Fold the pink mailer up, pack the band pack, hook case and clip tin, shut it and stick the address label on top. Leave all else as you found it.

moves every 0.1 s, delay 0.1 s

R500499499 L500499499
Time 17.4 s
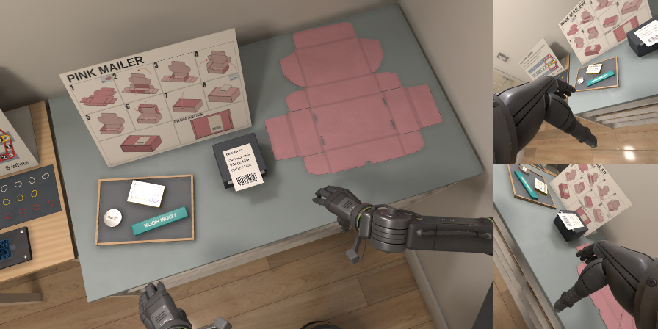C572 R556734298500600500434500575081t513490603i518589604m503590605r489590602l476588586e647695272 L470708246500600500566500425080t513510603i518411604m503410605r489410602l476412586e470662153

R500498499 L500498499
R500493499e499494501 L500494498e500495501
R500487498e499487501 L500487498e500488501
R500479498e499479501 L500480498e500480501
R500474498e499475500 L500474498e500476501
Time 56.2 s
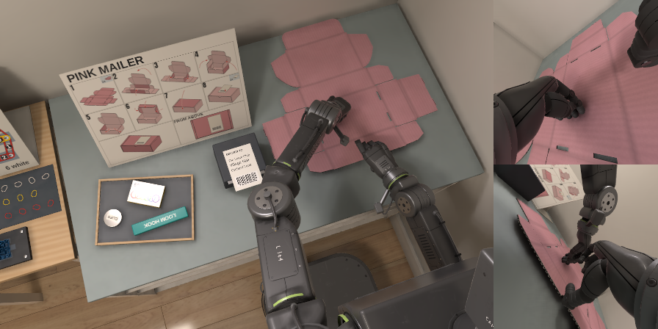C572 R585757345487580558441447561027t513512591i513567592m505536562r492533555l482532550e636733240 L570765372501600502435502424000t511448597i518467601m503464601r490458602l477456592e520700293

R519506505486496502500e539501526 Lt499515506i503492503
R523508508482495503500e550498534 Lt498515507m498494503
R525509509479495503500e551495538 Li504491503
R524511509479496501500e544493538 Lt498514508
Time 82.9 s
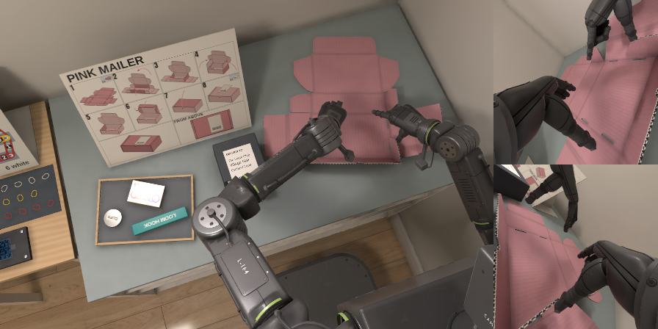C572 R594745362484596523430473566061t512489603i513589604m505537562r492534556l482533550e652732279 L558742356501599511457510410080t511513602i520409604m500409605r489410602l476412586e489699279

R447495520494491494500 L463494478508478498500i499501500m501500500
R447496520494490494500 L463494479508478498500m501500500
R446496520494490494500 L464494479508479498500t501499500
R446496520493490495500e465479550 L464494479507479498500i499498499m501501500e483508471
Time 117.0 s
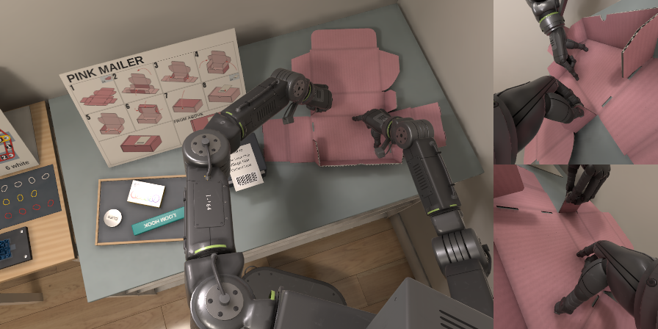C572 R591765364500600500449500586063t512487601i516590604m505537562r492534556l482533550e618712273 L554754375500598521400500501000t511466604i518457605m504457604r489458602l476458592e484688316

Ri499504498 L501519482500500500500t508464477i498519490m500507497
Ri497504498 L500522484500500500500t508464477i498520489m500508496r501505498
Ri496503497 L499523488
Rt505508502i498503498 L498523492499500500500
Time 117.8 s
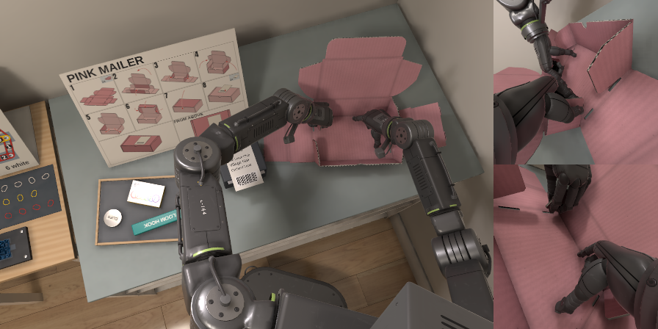C572 R591765363501600500449501586063t511488602i514591603m505537562r492534556l482533550e618711274 L555762367501597523400501502000t516461602i518451606m502456605r489459602l477460591e482692314

Ri496502498 L496521503t500471481i498528485m501511494
Lt501470480i498525487m499510495r501503499
hold
hold
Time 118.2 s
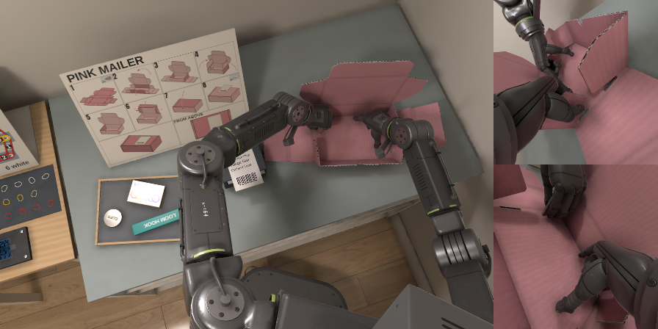C572 R591765363501600499449501586062t511489602i512592603m505537562r492534556l482533550e618711274 L555764367502597523400502502000t517461602i517452606m504456604r489460601l478460591e482693313

Ri498501499
hold
hold
Ri499500499
Ri499500499
Ri499500499
Ri499500499
hold
Ri499500499
hold
Ri500500499
hold
Rt506507502
Ri499499500
hold
Rt505507502
hold
Ri499500499
Rt505506501
hold
hold
hold
hold
hold
hold
hold
hold
Ri500500499
Ri500499499
hold
hold
hold
hold
hold
hold
hold
hold
hold
hold
hold
Ri499499500
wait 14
R500502501 L497518503
R501490500i498499500 L498519502
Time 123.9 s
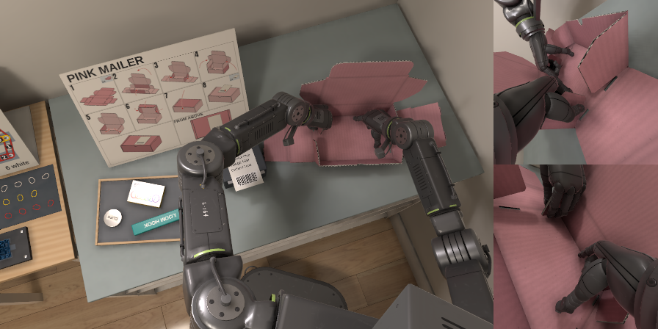C572 R591765363501600500449501586062t511489602i513591603m505537562r492534556l482533550e618712274 L555764367502597523400502502000t518461602i518452606m504456604r490460601l478460591e482694313

R502470499
R504451496t500499501i500501499 L497519501
R510442491500502501500t498496501i501502500 L496519501
R518445487500505500500t497496500
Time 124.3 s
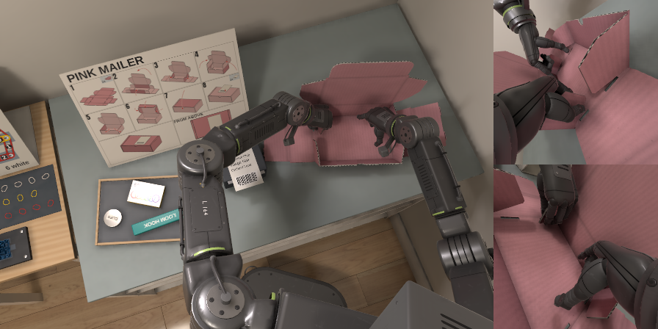C572 R592754362500600501449500586056t515493603i512587604m505537562r492534556l482533550e624712271 L556764367502597523400502502000t518462603i518453606m504457604r490461601l478461591e482693313

R533459485501510501500
R547474484502516501500
R557486484503520501500
R561492484503522501500
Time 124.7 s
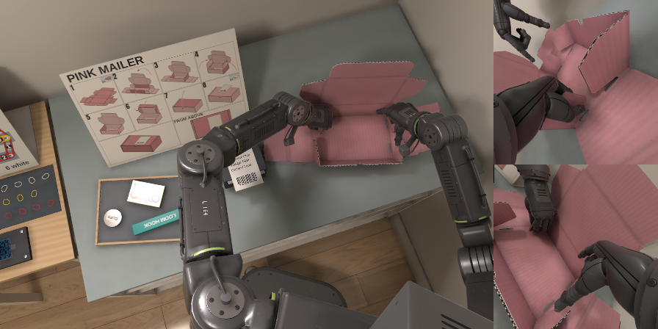C572 R603740356499600503461497592061t513490603i512589604m505537562r492534556l482533550e635712264 L556764367502597523400502502000t518462603i518453606m504457604r490461601l478461591e482693313

R562494485503522501500
R562495486503522501500
R561496486503523501500
R559500486503522500500
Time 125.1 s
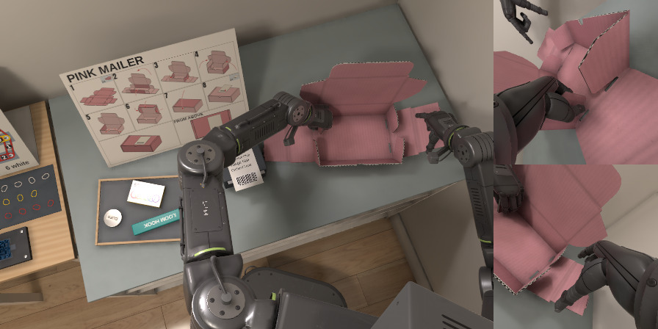C572 R625737351499600508487492599061t513490603i512589604m505537562r492534556l482533550e643714253 L556764367502597523400502502000t518462603i518453606m504457604r490461601l478461591e482693313

R548517489503518500500
R534534493502513500500
R517543497501508500500
R503539499501504499500
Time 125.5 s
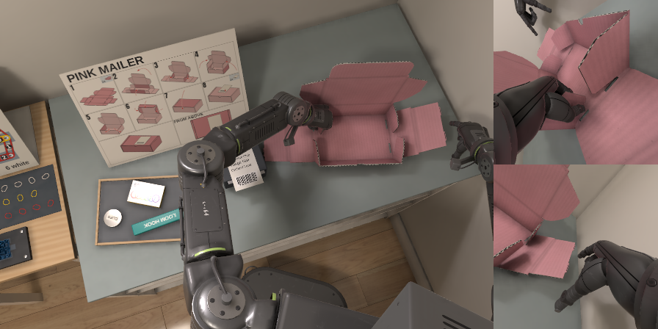C572 R641743346500599511507489599060t513490603i512589604m505537562r492534556l482533550e645716246 L556764367502597523400502502000t518462603i518453606m504457604r490461601l478461591e482693313

R488523498507502498500
R476508496514502498500
R473498494518502498500
R475496494518502500500
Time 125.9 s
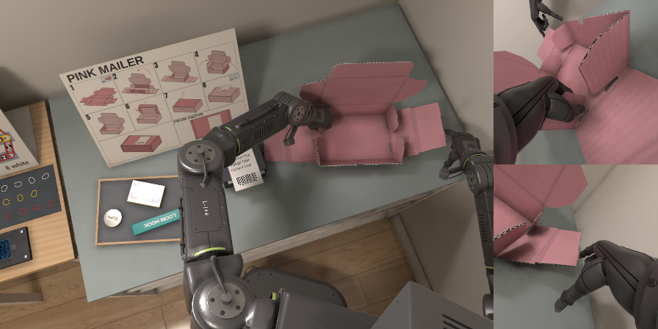C572 R637750345502598522511478597061t513490603i511591603m505537562r492534556l482533550e641722239 L556764367502597523400502502000t518462603i518453606m504457604r490461601l478461591e482693313

R478497495516501500500i502497502
R478498495516501501500i503494503
R474498493518502501500i504491504
R469497492520503502500i503494502
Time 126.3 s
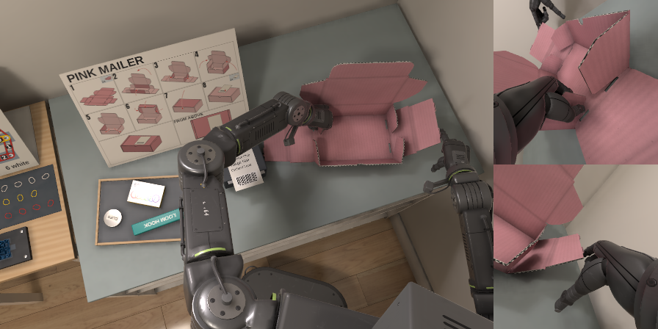C572 R630747343502591541513459590061t513490603i512590603m505537562r492534556l482533550e634728230 L556764367502597523400502502000t518462603i518453606m504457604r490461601l478461591e482693313

R465496492520505503500i502497501
R463497493519506504500
R464499495516507505500
R467500497512507506500i500501500
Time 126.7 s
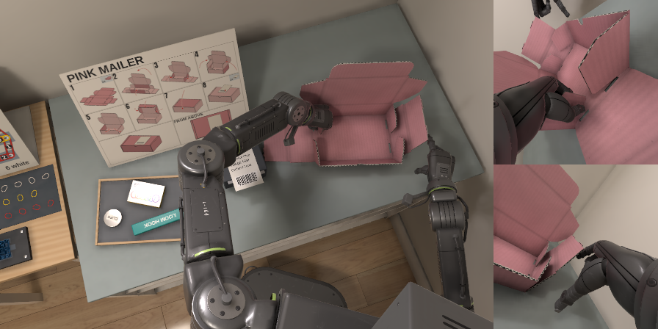C572 R618745340501579561520440577059t513490603i514586605m505537562r492534556l482533550e615735221 L556764367502597523400502502000t518462603i518453606m504457604r490461601l478461591e482693313

R472501498508505505500
R478501500506504504500i500501499
R486501501i500501499
hold
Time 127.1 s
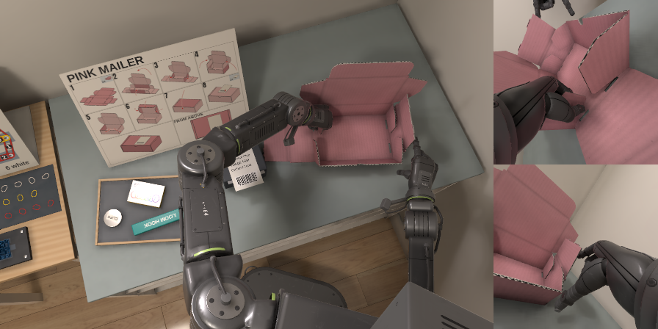C572 R609745338501572569528434569059t513490603i514587604m505537562r492534556l482533550e600737218 L556764367502597523400502502000t518462603i518453606m504457604r490461601l478461591e482693313

Ri499502499
Ri499500500
Ri500498500
Ri500497501
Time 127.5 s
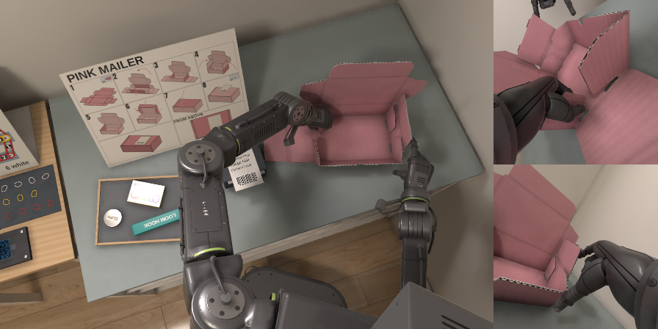C572 R608744338501572570529433569059t513490603i512587604m505537562r492534556l482533550e599737218 L556764367502597523400502502000t518462603i518453606m504457604r490461601l478461591e482693313

Ri501496501
R500503504i501495502
R499504506i501494502
R499504507i501494502
Ri501495501
hold
